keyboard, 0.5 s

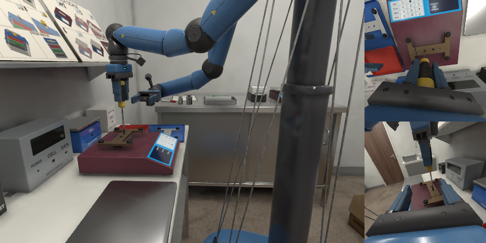R -179 152 976, -24 6 -97, -97 0 24, 70. L -230 121 846, 0 100 0, -39 0 -92, 31. Base. Camera 363, 0 25 97, 100 1 0

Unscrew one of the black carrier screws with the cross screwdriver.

L> a1 w4 q64 x31
